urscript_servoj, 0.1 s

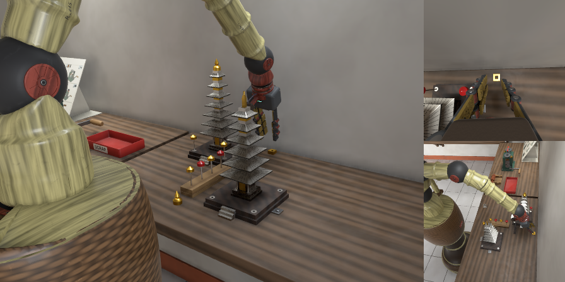R joints 2 29 49 59 20 22 -19, 790 4 81, 38 11 -92, 2 -99 -11, 35. Torso joints 256. Base. Camera -257 -604 514, 73 59 -35, 61 -79 -5
servoj([0.0418, 0.4996, 0.8563, 1.0257, 0.3411, 0.3855, -0.3350])
rq_move(188)
set_torso([0.256])
set_base([0.000, 0.000, 0.0000])

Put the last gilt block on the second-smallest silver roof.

servoj([-0.0042, 0.5679, 0.7974, 1.0384, 0.0249, 0.3108, -0.0134])
rq_move(196)
set_base([0.000, 0.000, 0.0002])
